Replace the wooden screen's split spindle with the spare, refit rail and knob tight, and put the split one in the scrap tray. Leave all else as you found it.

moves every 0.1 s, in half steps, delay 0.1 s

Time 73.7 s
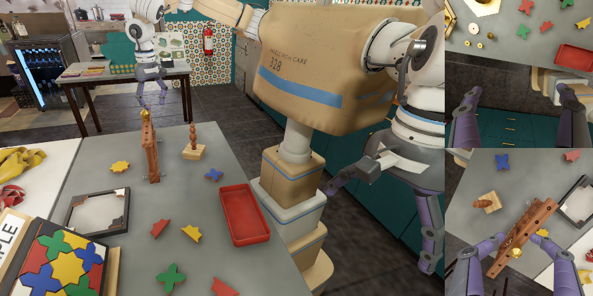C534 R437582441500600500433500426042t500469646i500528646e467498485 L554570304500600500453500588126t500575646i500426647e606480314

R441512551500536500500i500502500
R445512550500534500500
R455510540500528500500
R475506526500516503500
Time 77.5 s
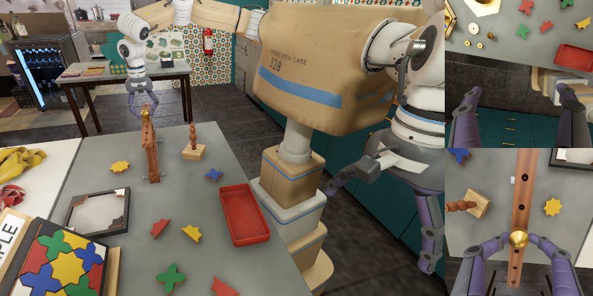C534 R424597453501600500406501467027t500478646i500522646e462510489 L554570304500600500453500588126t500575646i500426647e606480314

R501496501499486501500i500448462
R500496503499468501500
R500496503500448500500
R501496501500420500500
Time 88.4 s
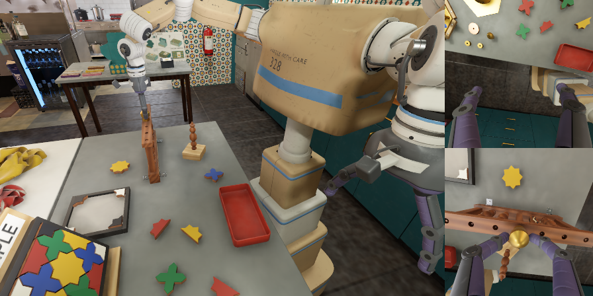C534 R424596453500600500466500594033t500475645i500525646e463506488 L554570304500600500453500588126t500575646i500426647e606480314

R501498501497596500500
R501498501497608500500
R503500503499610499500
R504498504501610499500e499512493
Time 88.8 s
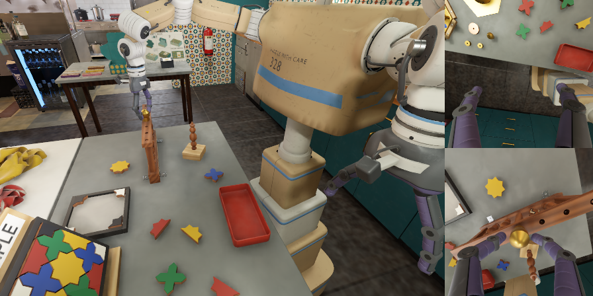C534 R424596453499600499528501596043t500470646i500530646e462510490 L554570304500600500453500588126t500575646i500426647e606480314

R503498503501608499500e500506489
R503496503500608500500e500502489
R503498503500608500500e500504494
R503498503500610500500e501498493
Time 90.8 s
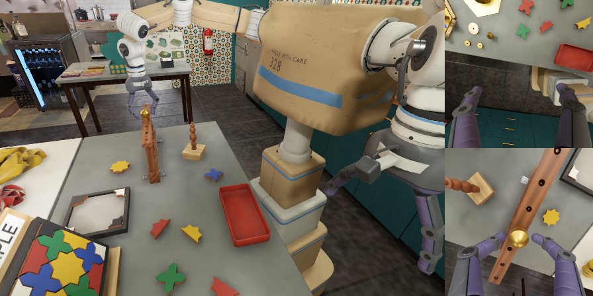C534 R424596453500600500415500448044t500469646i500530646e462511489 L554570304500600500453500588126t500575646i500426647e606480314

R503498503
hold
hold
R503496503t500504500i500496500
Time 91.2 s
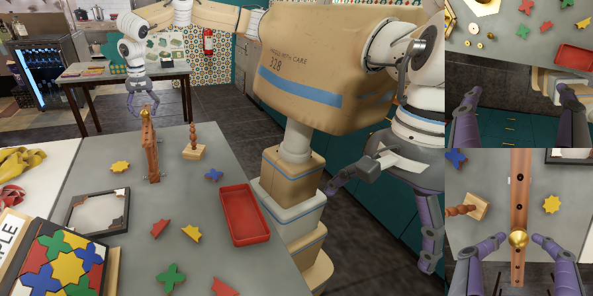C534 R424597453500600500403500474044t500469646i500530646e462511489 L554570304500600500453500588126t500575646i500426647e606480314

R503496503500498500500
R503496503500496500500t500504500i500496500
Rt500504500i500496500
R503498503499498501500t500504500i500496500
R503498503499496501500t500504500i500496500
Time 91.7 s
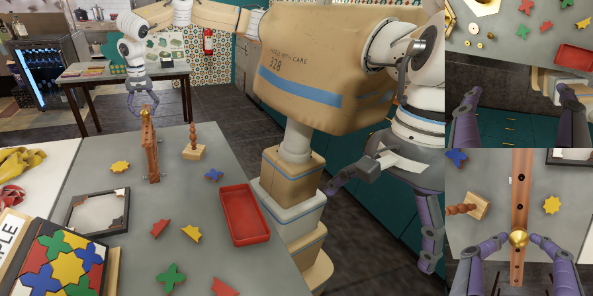C534 R424596453500600500404500472035t500474646i500526646e462511489 L554570304500600500453500588126t500575646i500426647e606480314

R503498503500492500500t500499500i500496500
R503498503500484500500t500506498i500490497
R501498501500468500500t500522491i500468485
R503498503500448500500t500536481i500452469
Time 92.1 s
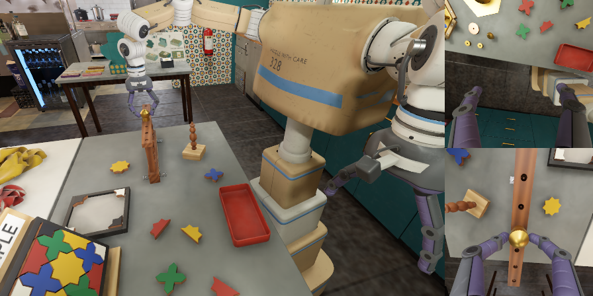C534 R424596453500600500406500467031t500476646i500523646e462511490 L554570304500600500453500588126t500575646i500426647e606480314

R503496503501420501500t500539477i500449463
R503496503501398501500i500449463
R503496503500386500500t500538478
R501496501500382500500
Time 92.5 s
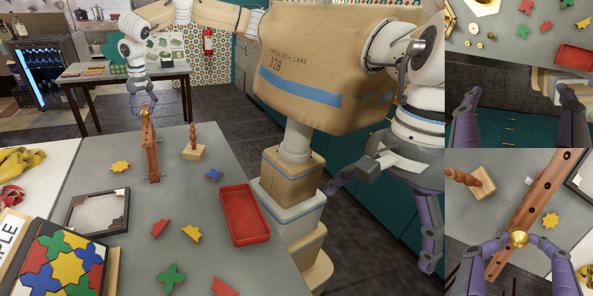C534 R424597453500600500435500424026t500479644i500521645e463509489 L554569304500600500453500588126t500575646i500426647e606480314

R501496501500382500500e503496492
R501494501500384500500e500504494
R503496503500382500500
R503496503501382501500e500502492
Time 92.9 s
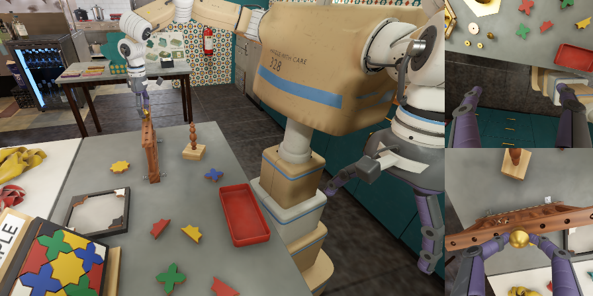C534 R424596453500600500513500401026t500479644i500521645e463507489 L554570305500600500453500588126t500575646i500426647e606480314

R504494501501382501500
R503496503500384500500e500506494
R503496503500382500500e499508493
R503496503501382501500
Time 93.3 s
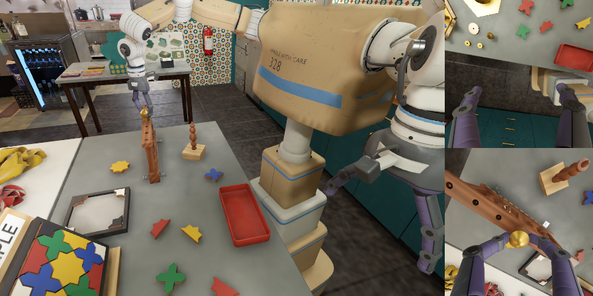C534 R424596453500600500582500442026t500479644i500521645e463507489 L554570304500600500453500588126t500575646i500426647e606480314

R504496501501382501500e501498493
R503494503500382500500e500504494
R503496503500382500500
R503496503499384501500e500500494
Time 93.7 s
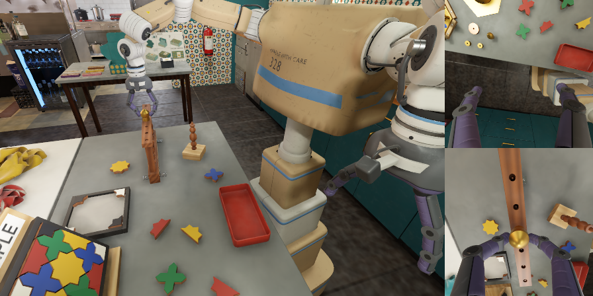C534 R424596453500600500598500522026t500479644i500521645e463507489 L554570304500600500453500588126t500575646i500426647e606480314

R503494503499384501500e499506496
R503496503500382500500
R503496503501384501500e501500493
R503494503500382503500e499504496
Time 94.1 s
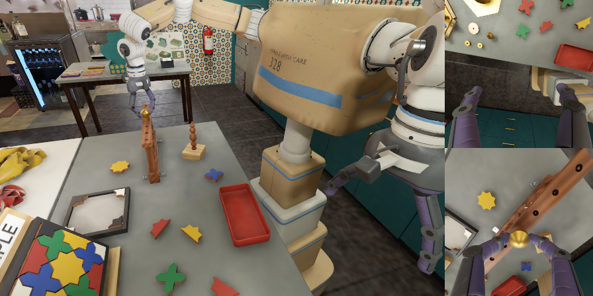C534 R424596453500600500550500587026t500479644i500521645e463507488 L554570305500600500453500588126t500575646i500426647e606480314

R503496503499382501500
R503496503500390500500e500502494
R503494503500426500500
hold
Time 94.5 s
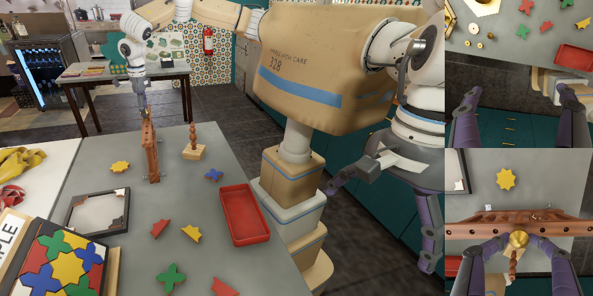C534 R424596453499600500471500596026t500479644i500521645e463507489 L554569304500600500453500588126t500575646i500426647e606480314

hold
hold
Rt500520491i500469486
R503496503500502500500t500501500i500499500
Rt500498500i500502500
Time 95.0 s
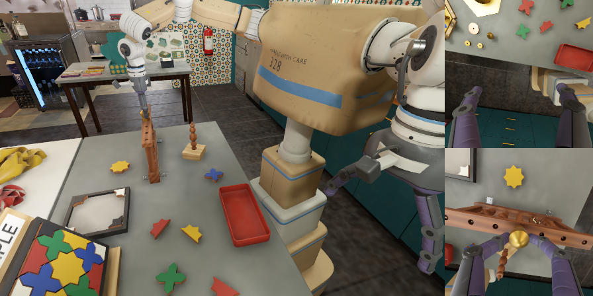C534 R424596453500600500459500591026t500478645i500522645e463507489 L554569304500600500453500588126t500575646i500426647e606480314

R503496503500506500500t500496500i500504500
R503496503499526499500t500495500i500505500
R503498503499550499500t500493500i500506500
R503498503500576500500t500496501
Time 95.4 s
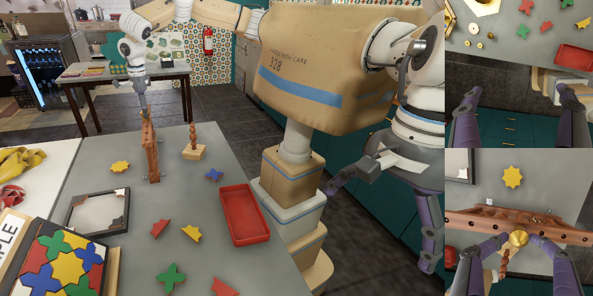C534 R424596453500600500466500594035t500474645i500525646e463507489 L554570304500600500453500588126t500575646i500426647e606480314

R501500501500596500500i500503501
R503500503500604500500
R501498504500610500500e499510496
R503498503500608500500
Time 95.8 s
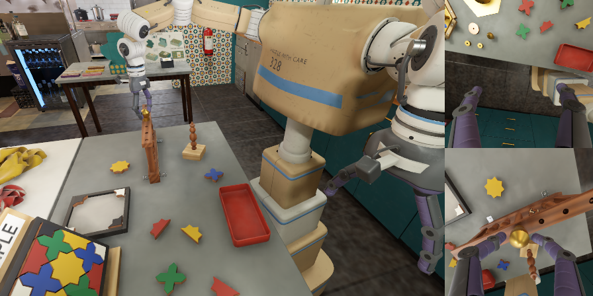C534 R424596453500600500528500596044t500470646i500530647e462511489 L554570304500600500453500588126t500575646i500426647e606480314

R501496501500610500500e501500496
R503498503500606500500
R503498503500606500500e501498496
R503498503500610500500
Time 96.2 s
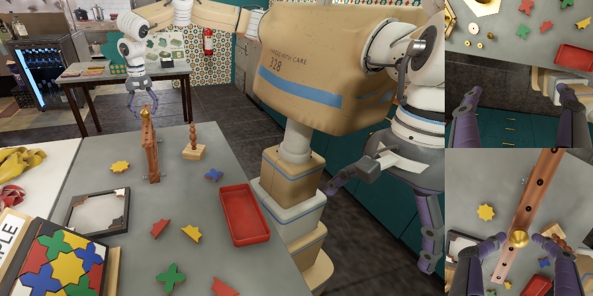C534 R424596453500600500587500550044t500470646i500530647e462511489 L554570304500600500453500588126t500575646i500426647e606480314

R503496503500610500500e501498493
R504498501499610499500
R503498503500608500500e501498493
R503498503500608500500
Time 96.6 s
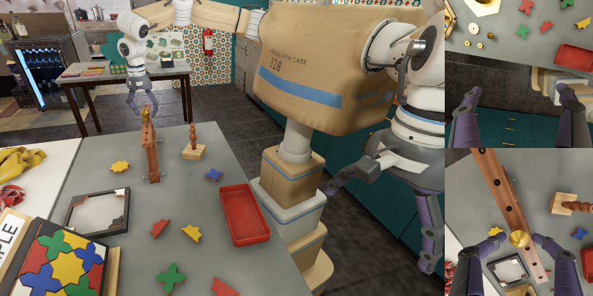C534 R424596453500600500596500474044t500470646i500530647e462511489 L554570304500600500453500588126t500575646i500426647e606480314

R503496503500608500500e501496493
R503498503499608499500
R503498503499606499500e500502494
R503500503500610500500e500504494
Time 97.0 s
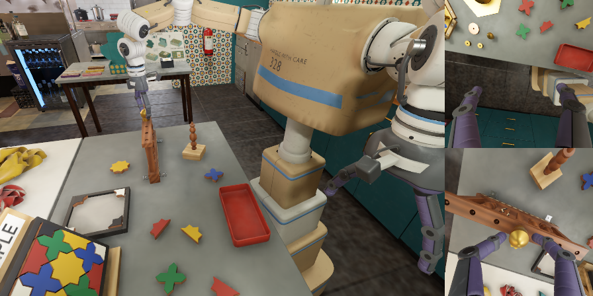C534 R424596453500600500551500414044t500470646i500530647e462511489 L554569304500600500453500588126t500575646i500426647e606480314

R503498503500608500500e501498496
R503498503500608500500
R503496503499610501500e500502494
R503498503500610500500
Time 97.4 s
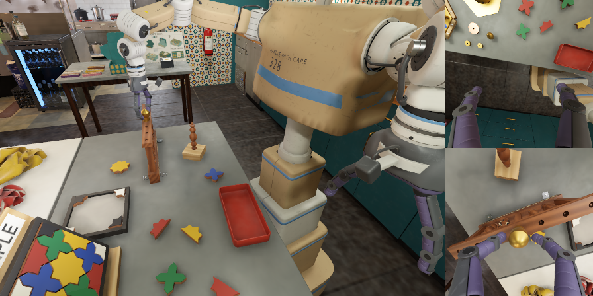C534 R424596453500600500477500403044t500470646i500530647e462511489 L554570304500600500453500588126t500575646i500426647e606480314

R503498503499608499500e501496496
R503498503499610499500
R503496503499602501500e500500497
R503498503500566500500
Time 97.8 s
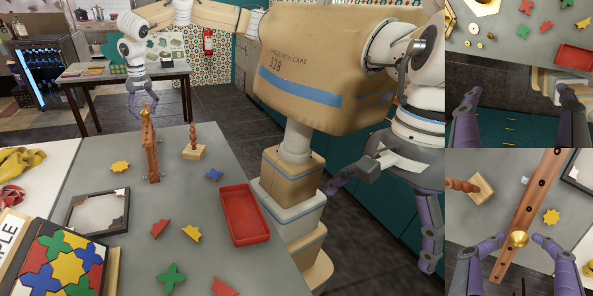C534 R424596453500600500415500448044t500470646i500530647e462511489 L554569304500600500453500588126t500575646i500426647e606480314

R503498503500526500500
R503498503
hold
Rt500504500i500494500
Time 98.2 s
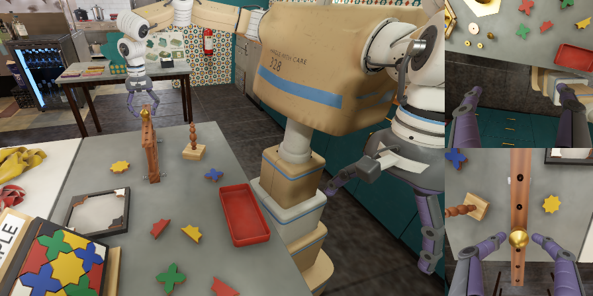C534 R424596453500600500403500475044t500470646i500530647e462511489 L554570304500600500453500588126t500575646i500426647e606480314

R503498503500498500500
Rt500504500
R503498503500496500500t500504500i500494500
Rt500504500i500494500
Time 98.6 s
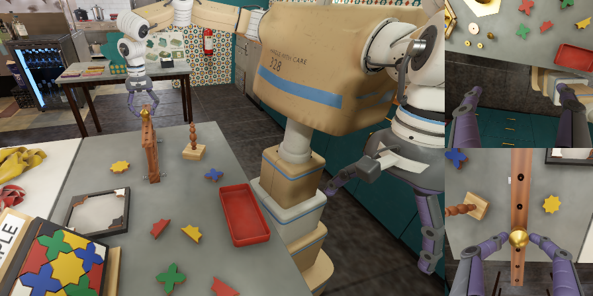C534 R424596453500600500404500474034t500474646i500525647e462511489 L554570304500600500453500588126t500575646i500426647e606480314

Rt500504501i500494500
R503498503500496500500t500507498i500488496
R503498503500492500500t500522490i500466483
R503498503500484500500t500536480i500450466
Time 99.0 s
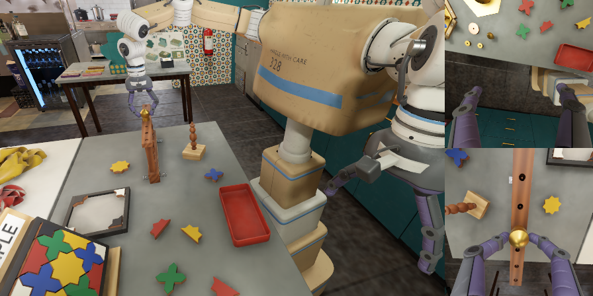C534 R424596453500600500404500471029t500477646i500523647e462511489 L554570304500600500453500588126t500575646i500426647e606480314

R503498503500468500500t500538477i500447460
R503496503499448501500t500538477i500447460
R503496503499422501500i500447461
R501494504500402500500e506480489
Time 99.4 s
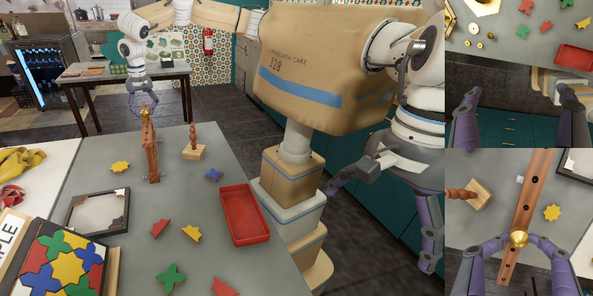C534 R424596453499600500416499446026t500479645i500522646e462510490 L554570304500600500453500588126t500575646i500426647e606480314

R501494501500390500500t500537478
R501494501500390500500e503492489
R503494503500388500500e500502492
R503494503501388501500e499508493
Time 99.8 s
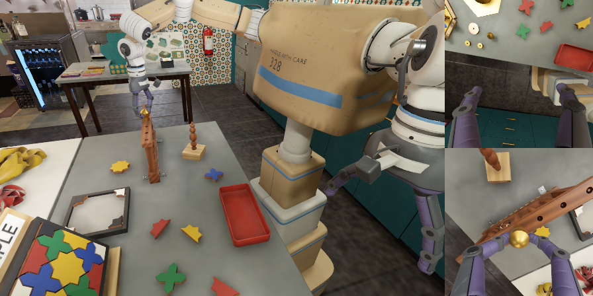C534 R424596453500600499478499402026t500479645i500522646e463507489 L554569304500600500453500588126t500575646i500426647e606480314

R503494503501388501500
R503494503500386500500
R503494503500388500500e500502489
R503494503501390501500
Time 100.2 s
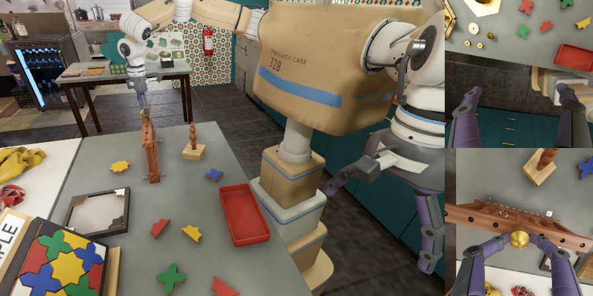C534 R424596453500600499555499416026t500479645i500522646e463507489 L554569304500600500453500588126t500575646i500426647e606480314

R503494503501388501500e500504492
R503494503501386501500
R503494503500388500500e500504494
R503494503500386500500
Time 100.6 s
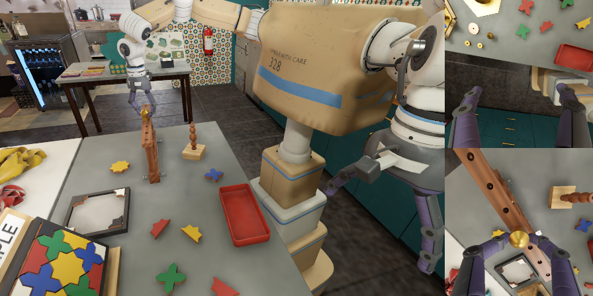C534 R424596453500600500598500479026t500479645i500522646e463507489 L554570304500600500453500588126t500575646i500426647e606480314

R503494503500386500500e500504494
R503494503500390503500e500502497
R503494503499390501500e500502497
R503492503499386501500e500502494
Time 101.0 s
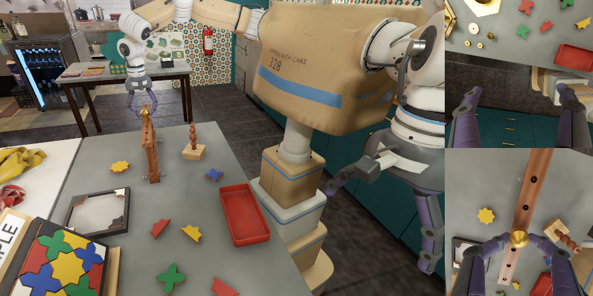C534 R424596453500600500583500556026t500479645i500522646e463507489 L554570304500600500453500588126t500575646i500426647e606480314

R503492503500388500500e501500496
R501492504500388503500e500502494
R501492504500388503500e500500494
R501492504499390501500e500500494
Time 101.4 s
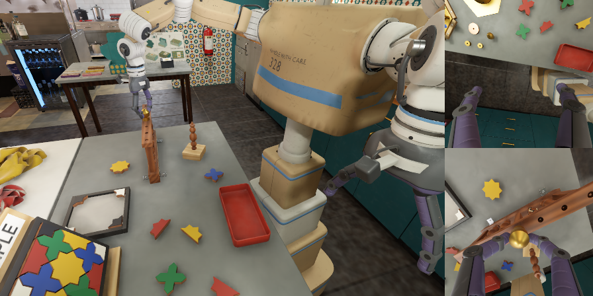C534 R424596453500600500517500598026t500479645i500521646e463507489 L554570304500600500453500588126t500575646i500426647e606480314

R501492504500388500500e501496493
R503494503500394500500
R503498503500430500500
R503498503500474500500
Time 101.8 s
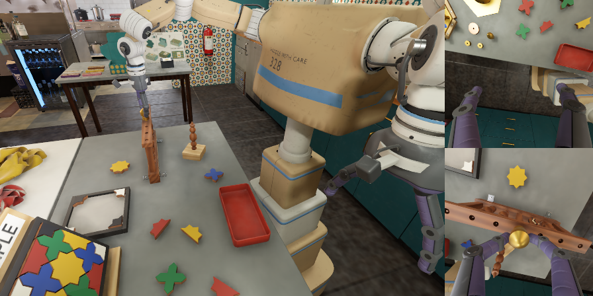C534 R424595453500600500445500584026t500479645i500522646e463506488 L554569305500600500453500588126t500575646i500426647e606480314

hold
hold
hold
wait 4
R503478503
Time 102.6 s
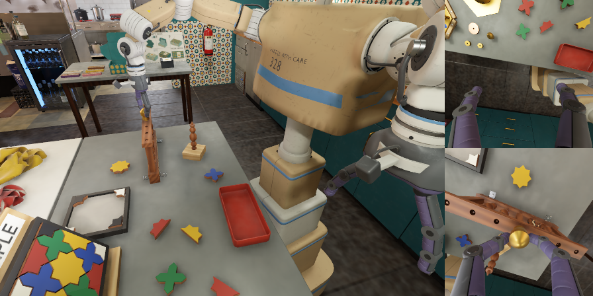C534 R424595453500600500442500581026t500479645i500522646e463505488 L554570304500600500453500588126t500575646i500426647e606480314

R503458503
R504444504500506500500
R509446511500514500500
R526482528500524500500
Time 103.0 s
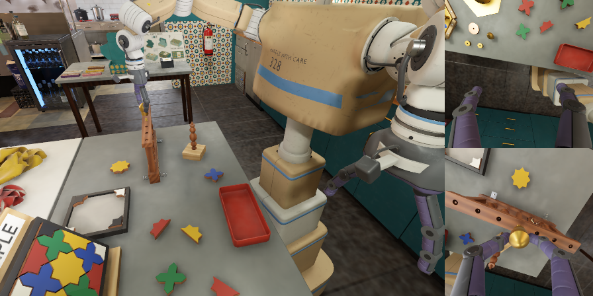C534 R424589454500600500443500582026t500479645i500522646e465501489 L554569304500600500453500588126t500575646i500426647e606480314

R541526549500532500500
R551556562499534499500
R555568566499534499500
R558574566499536499500
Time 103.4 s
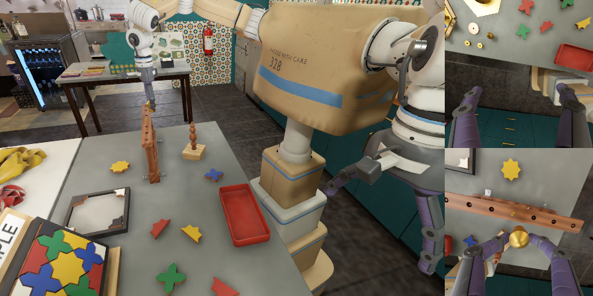C534 R431592461499600500460500592026t500479645i500522646e464502501 L554570304500600500453500588126t500575646i500426647e606480314

R557574565500536500500
R558576566501534499500
R558574563500534500500e512556565
R557572562499534499500e516564561
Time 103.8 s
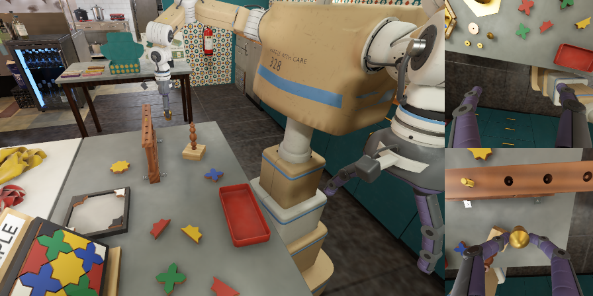C534 R443608475500600500485500599026t500479645i500522646e465512517 L554569305500600500453500588126t500575646i500426647e606480314

R557574565499534499500e522564564
R555572566500534500500
R555572563500534500500
R555570561500532500500e530546547
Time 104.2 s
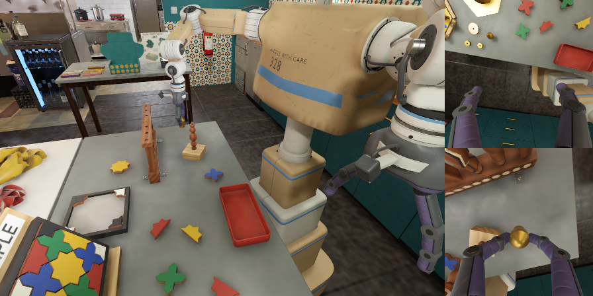C534 R454623488500600500509500600026t500479645i500522646e469524530 L554569305500600500453500588126t500575646i500426647e606480314

R551564556500530500500e530542541
R538550544500524500500
R526538528500516500500
R514530514
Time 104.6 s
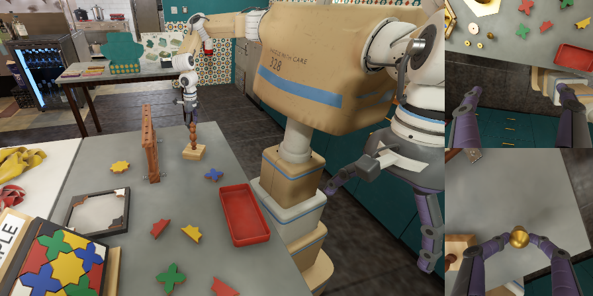C534 R464637499500600500530500595026t500479645i500522646e475532538 L554569305500600500453500588126t500575646i500426647e606480314

R506522506499502501500
R501512501
hold
hold
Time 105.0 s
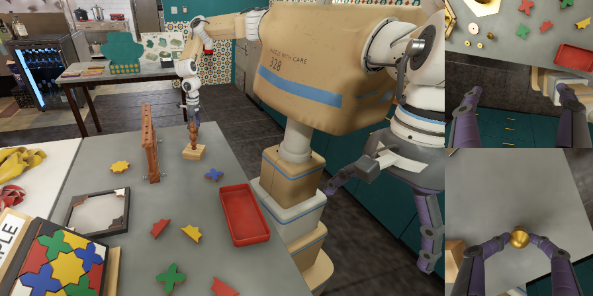C534 R465642501500600500533500594026t500479645i500522646e476534539 L554569305500600500453500588126t500575646i500426647e606480314

hold
Rt500529486i500455474
Rt500510496i500482494
Rt500499500i500501500
Rt500497500i500503500
Rt500496500i500505500
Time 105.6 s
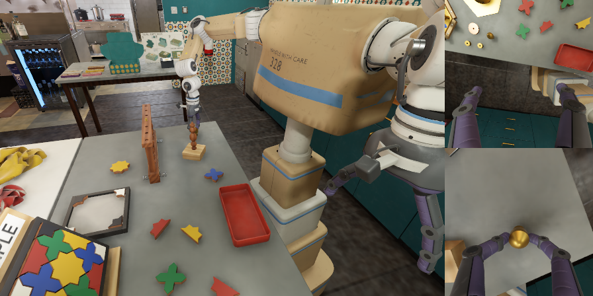C534 R465642501500600500533500594028t500477645i500522646e476534539 L554569305500600500453500588126t500575646i500426647e606480314

Rt500492500i500508500
Rt500491501i500508500
Rt500495501i500505500
Rt500499501i500501500
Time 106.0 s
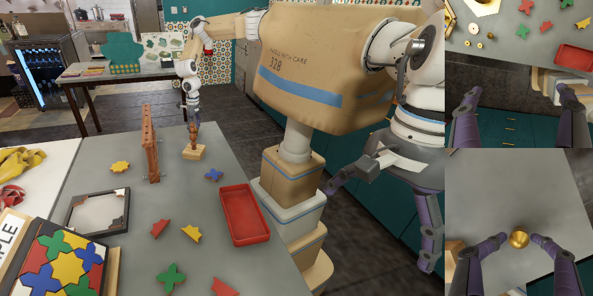C534 R465643501500600500533500594043t500470645i500530646e476534539 L554569305500600500453500588126t500575646i500426647e606480314

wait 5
R501498499
hold
R501498499
hold
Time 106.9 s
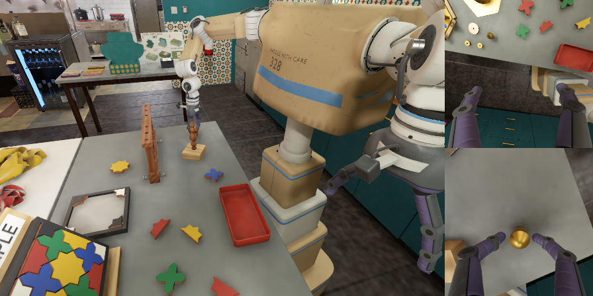C534 R465643500500600500533500594046t500469646i500531646e476534539 L554569305500600500453500588126t500575646i500426647e606480314

hold
R501480501
R500458500
R499432496500506500500
R496410490500514500500
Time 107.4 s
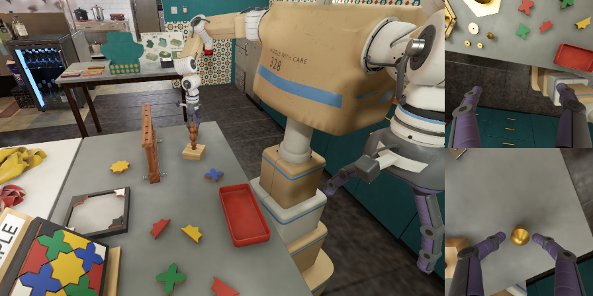C534 R465639500500600499533501594046t500469646i500531646e476533540 L554569305500600500453500588126t500575646i500426647e606480314

R489398486501524499500
R483392480501532499500
R477396472501536499500
R472402466501536499500e479452470
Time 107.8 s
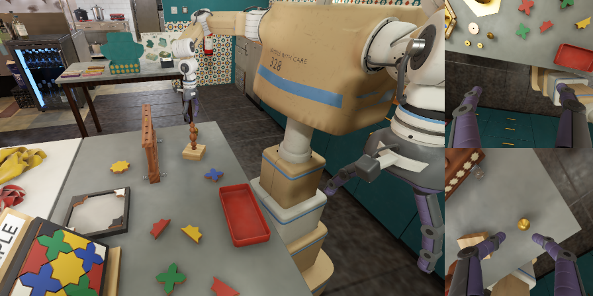C534 R463620498499600499547501588046t500469646i500531646e478526543 L554569305500600500453500588126t500575646i500426647e606480314

R463418455501536499500e467442451
R456434445501538499500e463440438
R446448435501538499500e460444421
R439460428501536499500e460454410
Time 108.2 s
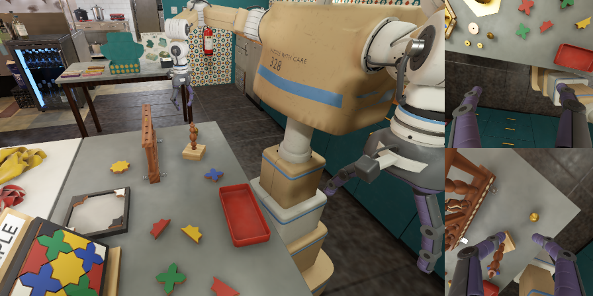C534 R455603489500600500568501573046t500469646i500531646e473516535 L554570305500600500453500588126t500575646i500426647e606480314

R432472421500536500500e461470403
R432482418500536500500
R432486418499536501500
R432488418500534503500
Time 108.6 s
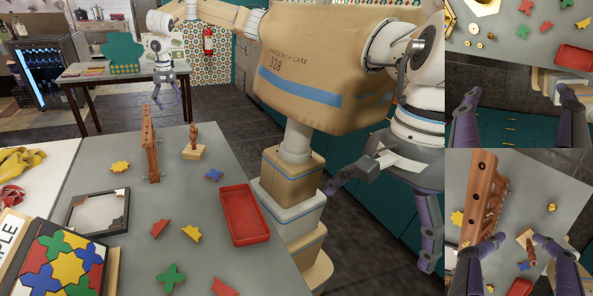C534 R441597473501600500585499553046t500469646i500531646e466509516 L554569305500600500453500588126t500575646i500426647e606480314

R435490421500532503500
R440496430499530501500
R459514454499522501500
R479534476500512503500
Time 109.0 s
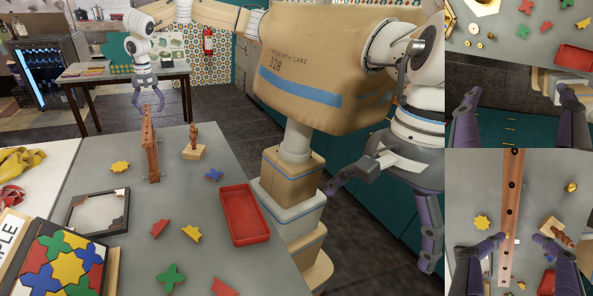C534 R427595456501600500595499532046t500469646i500531646e462510494 L554570304500600500453500588126t500575646i500426647e606480314

R494544494
R500542503
R501524504
hold
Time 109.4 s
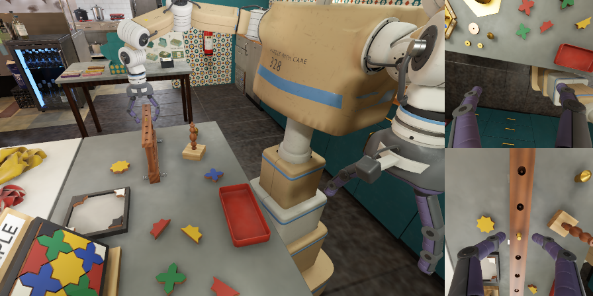C534 R424603453501600500596499527046t500469646i500531646e462515488 L554569304500600500453500588126t500575646i500426647e606480314

hold
hold
hold
R504498504
R503498506
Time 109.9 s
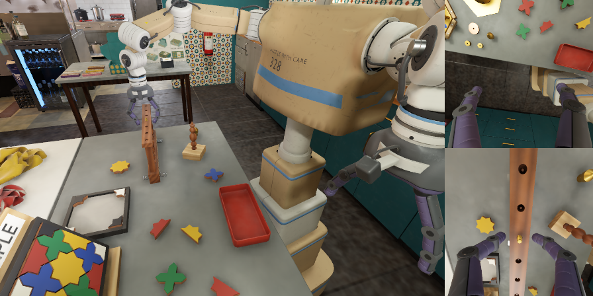C534 R424604453500600500596500527046t500469646i500531646e461516488 L554570304500600500453500588126t500575646i500426647e606480314

R503498506
hold
hold
hold
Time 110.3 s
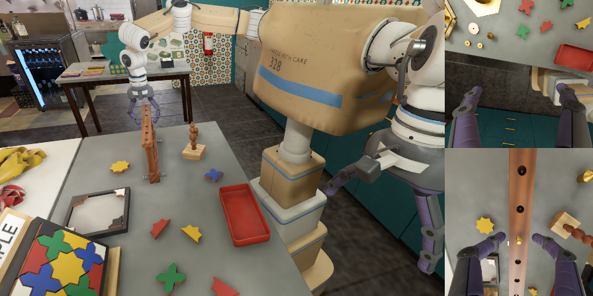C534 R424604453500600500596500527046t500469646i500531646e461516489 L554570304500600500453500588126t500575646i500426647e606480314

Rt500505500i500495500
R503496503
Rt500505500
Rt500505500i500495500
Rt500505500i500495500
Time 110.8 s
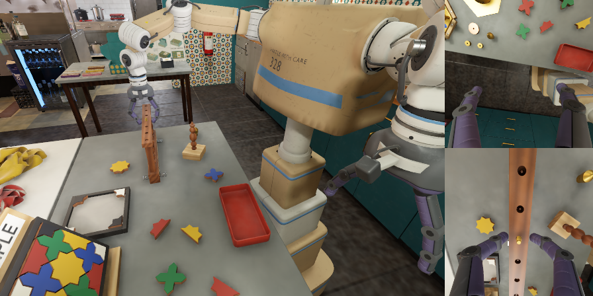C534 R424604453500600500596500527036t500474646i500526646e461516489 L554570304500600500453500588126t500575646i500426647e606480314

Rt500505500
Rt500501500i500499500
Rt500510496i500485495
Rt500520492i500471488
Rt500527488i500462481
